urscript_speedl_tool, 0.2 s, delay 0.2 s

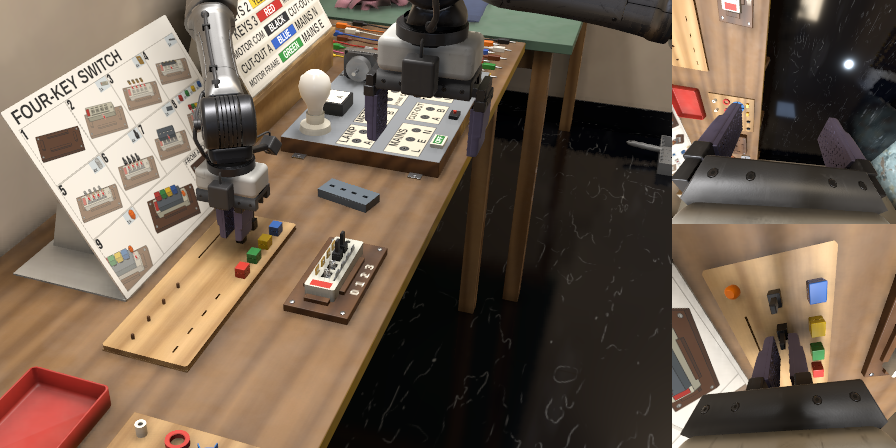R -149 684 1091, 0 100 0, 94 0 -34, 14. L 93 387 803, 0 100 0, 94 0 -34, 94. Base. Camera 1528, 0 53 85, 100 0 0

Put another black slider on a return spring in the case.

speedl(in_tool([0.000, 0.000, 0.000, 0.00, 0.00, 0.00]), a=5) # right
rq_move(255) # right
speedl(in_tool([0.000, 0.000, 0.000, 0.00, 0.00, 0.00]), a=5) # left
rq_move(0) # left
set_base([0.000, 0.000, 0.00])
